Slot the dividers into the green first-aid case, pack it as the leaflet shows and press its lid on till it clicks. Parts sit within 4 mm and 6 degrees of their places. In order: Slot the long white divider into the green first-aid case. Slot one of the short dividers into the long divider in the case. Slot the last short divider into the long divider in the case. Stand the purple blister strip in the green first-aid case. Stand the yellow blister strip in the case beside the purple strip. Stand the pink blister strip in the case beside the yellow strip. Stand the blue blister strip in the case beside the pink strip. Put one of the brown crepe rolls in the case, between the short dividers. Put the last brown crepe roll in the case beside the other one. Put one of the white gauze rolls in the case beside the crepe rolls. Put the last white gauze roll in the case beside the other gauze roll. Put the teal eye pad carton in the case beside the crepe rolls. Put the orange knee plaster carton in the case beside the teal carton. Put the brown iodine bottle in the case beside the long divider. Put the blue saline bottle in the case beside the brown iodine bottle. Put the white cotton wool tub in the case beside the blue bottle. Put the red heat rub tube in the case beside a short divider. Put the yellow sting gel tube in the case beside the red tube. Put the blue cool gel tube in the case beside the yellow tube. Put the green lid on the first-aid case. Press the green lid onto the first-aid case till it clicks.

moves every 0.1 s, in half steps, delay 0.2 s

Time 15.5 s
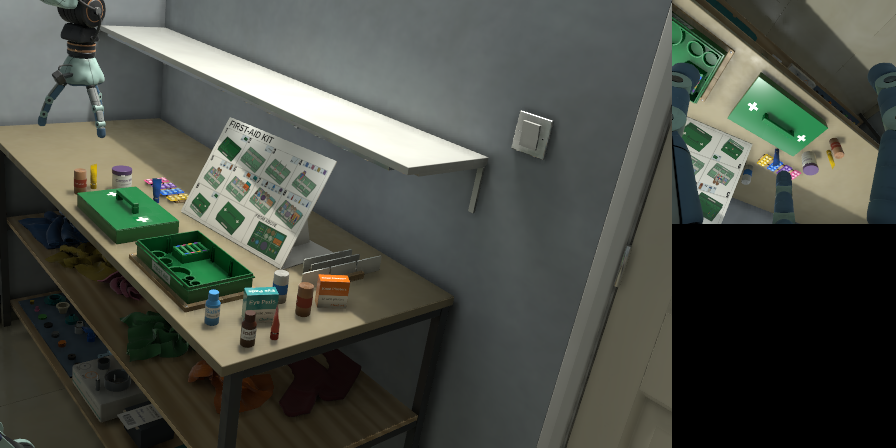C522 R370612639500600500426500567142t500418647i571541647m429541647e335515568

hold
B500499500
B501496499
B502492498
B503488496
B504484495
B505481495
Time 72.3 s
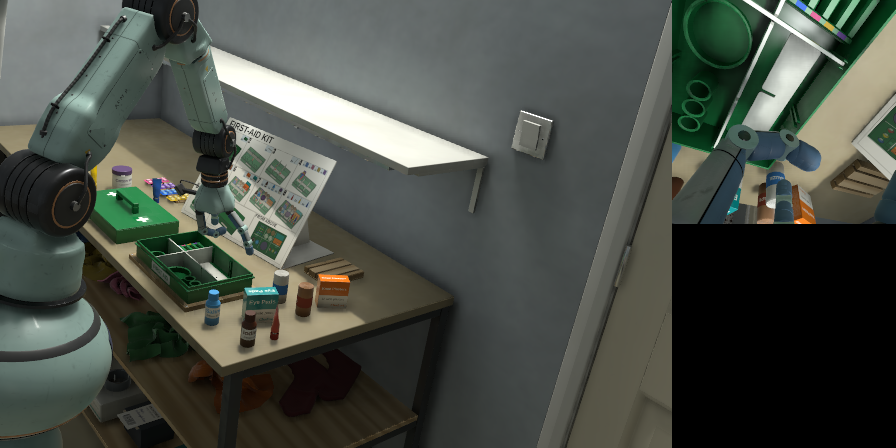C522 R453668622507600505578491561131t500522613i588551634m416548638e427537570

Rt500501505i500500501m497501499
Rt500503510i482491514m514492512
Rt500507513i450475525m549472526
Rt500511510i434466522m565462523
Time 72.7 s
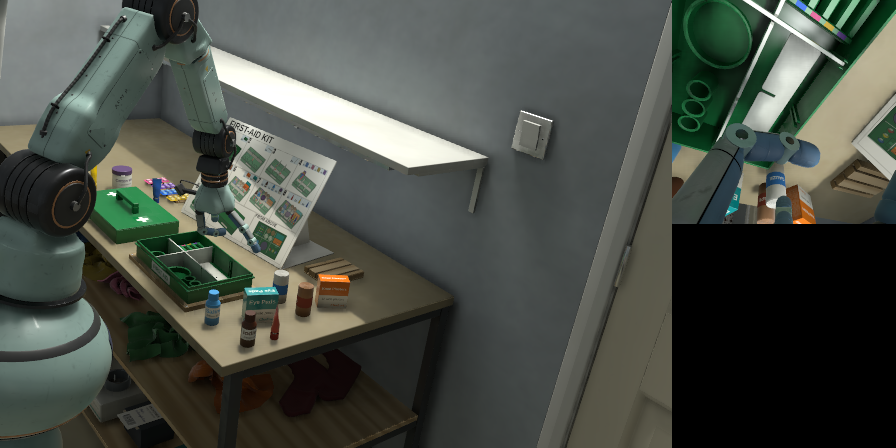C522 R453668622507600505578491561137t500523619i589551635m410552634e427537570

Ri442470511m558466512
Rt500504501i464481502
Rt500502499
Ri493496499m509494498
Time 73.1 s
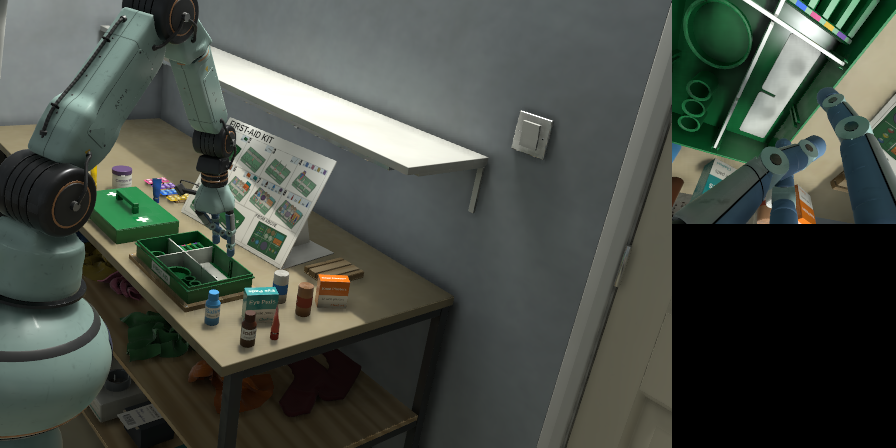C522 R453668622507600505578492561045t500533630i523518657m475514657e427537570

Ri494497499m506496499
Rt500494503
Rt500494502
Rt500493502
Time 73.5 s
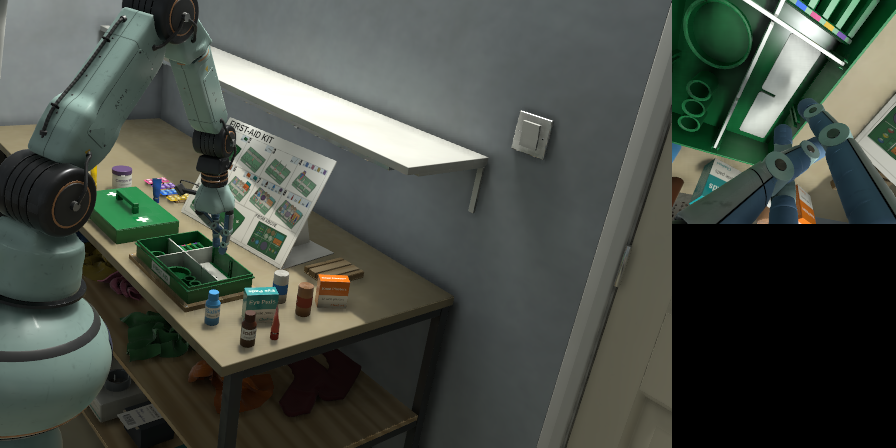C522 R453668622507600505578492561031t500533630i515513656m483509656e427537570

Rt500492502i499499500
Rt500491502
Rt500491501
Rt500492500
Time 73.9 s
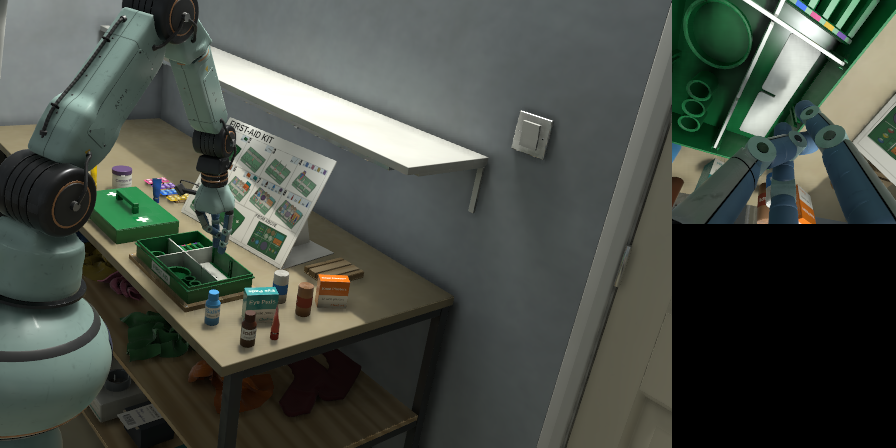C522 R453668622507600505578491561024t500524633i513513656m484508656e427537570

Rt500497495
Rt500502491
hold
hold
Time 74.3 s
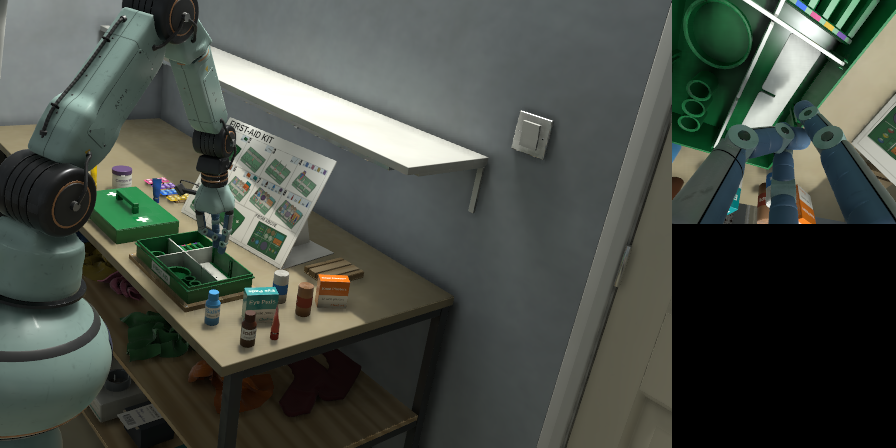C522 R453668622507600505578491561020t500518626i513512656m484508656e427537570

Rt500494501
Rt500488508
hold
Rt500494505
hold
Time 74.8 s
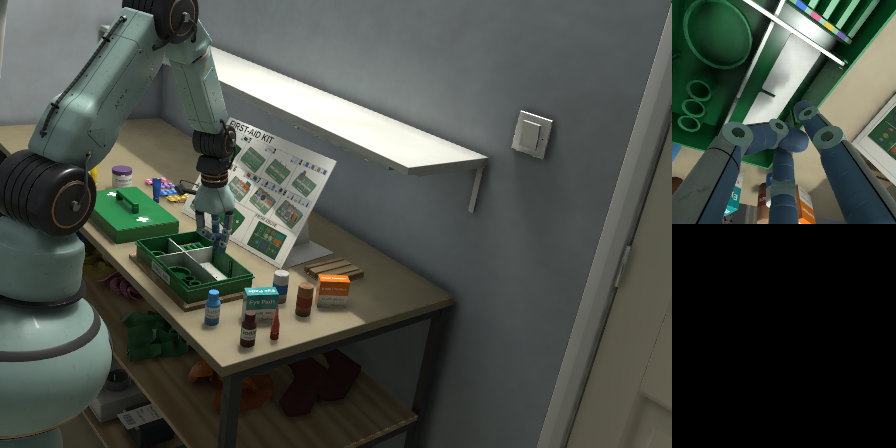C522 R453668622507600505578491561014t500509631i513512656m484508656e427537570

hold
Rt500500501
hold
Rt500499501
Rt500499501
Rt500499501
Rt500499502
R500502504500498500500t500500501
R496512520502484498500t500501498
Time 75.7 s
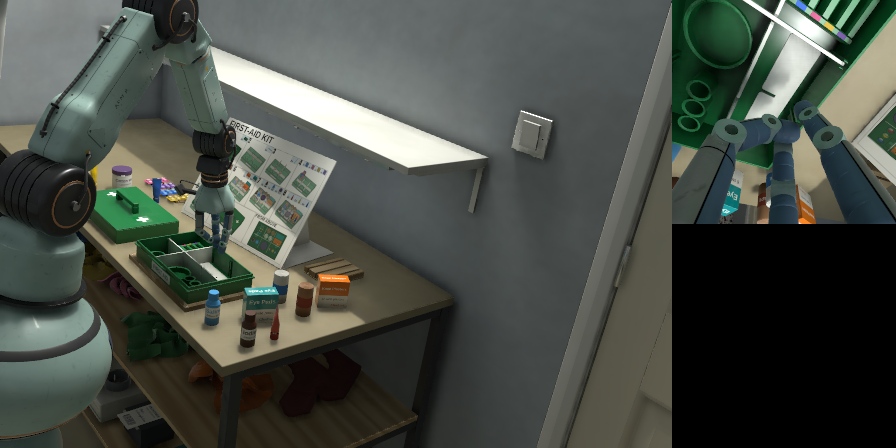C522 R453668622507600505578491561012t500506634i513512656m484508656e427537570

R495524534506472495500
R496536528506478495500t500501497
R499544512504492496500
R502542502
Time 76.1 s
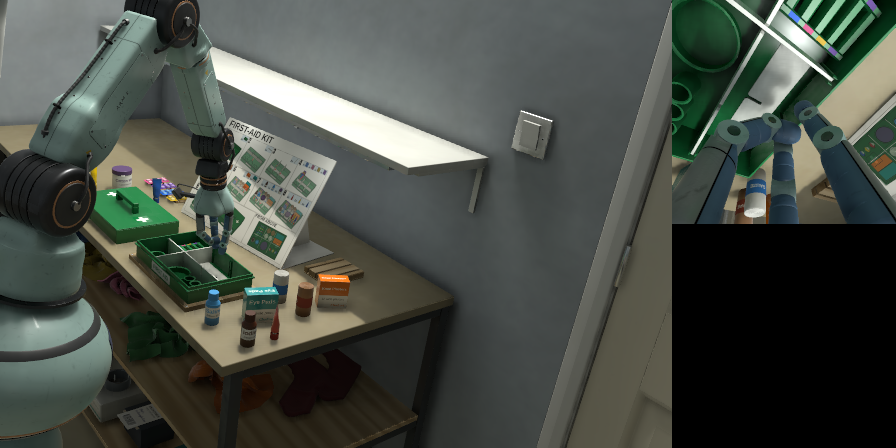C522 R452673627508599509569488572012t500507632i513512656m484508656e428541574

R502536500
R500530500
R500522500
R500514500
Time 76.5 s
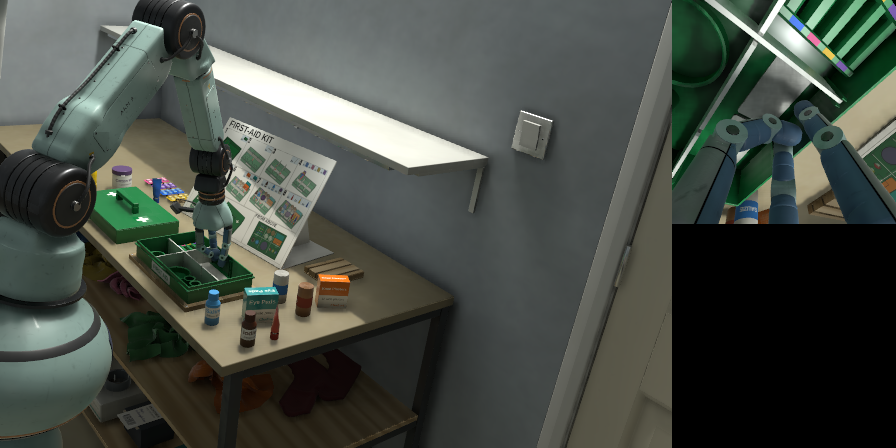C522 R453681627509599510569487572012t500507631i513512656m484508656e430546579

R500510500
R498506500t500500501
R498504498
R496502496498500502500
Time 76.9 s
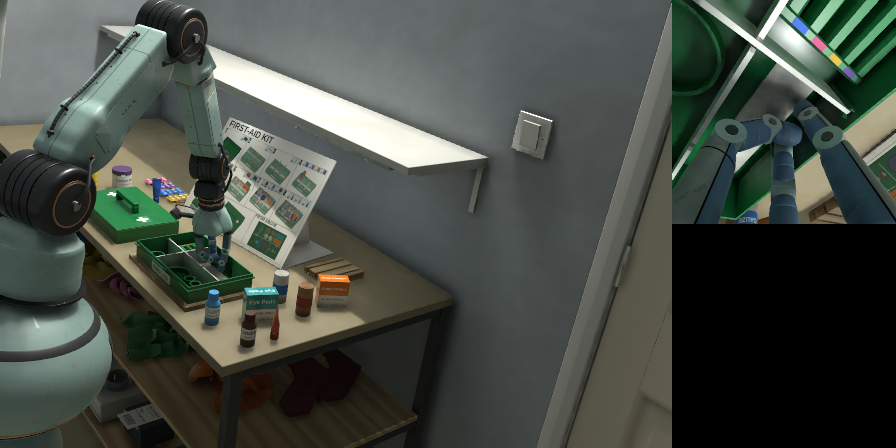C522 R453683627509599511569486571012t500507632i512512655m484508656e431547580

R493502493496500504500t500500501
R491502493494500505500t500499501
R491502491492500505500t500499502
R491502491492500505500t500499502
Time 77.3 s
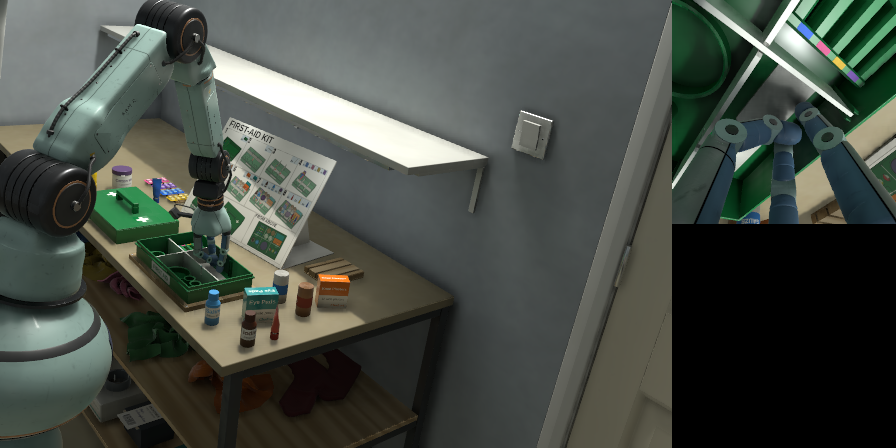C522 R452683627507599509569488572013t500507633i512514656m484508656e430547580

R491502493494500505500t500500501
R491502493494498505500t500501498
R493502493494500505500t500501497
R496502496496500504500
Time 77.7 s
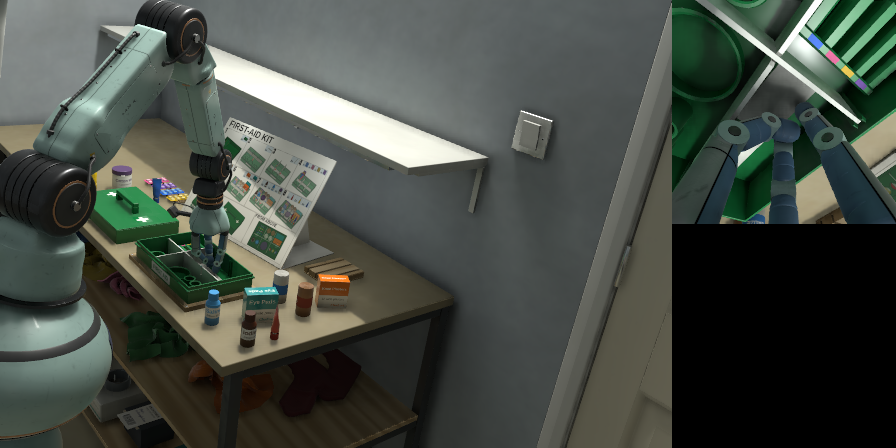C522 R450683625504600505569494572012t500506635i512514655m484508656e430547580

hold
Rt500500499
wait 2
R500500500
R502496502498500502500
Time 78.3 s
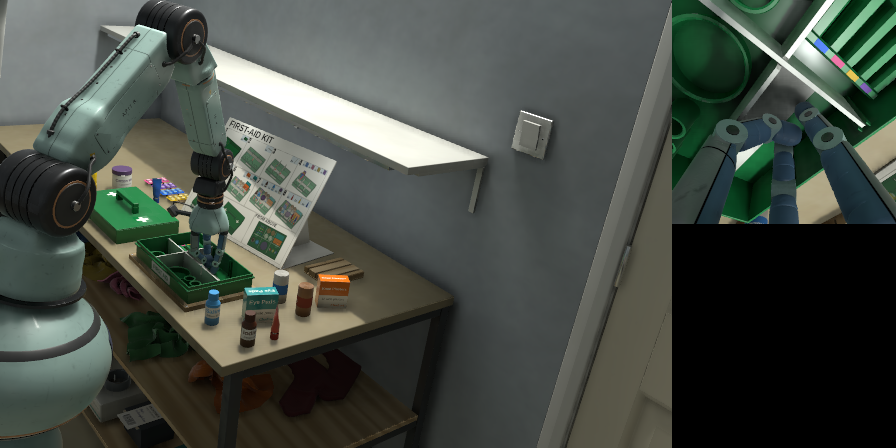C522 R449683625501600503569497572013t500507631i512513656m484508656e431547580

R506498504t500500501
R509500507498500502500
R508506505t500500501
R502508502t500500501
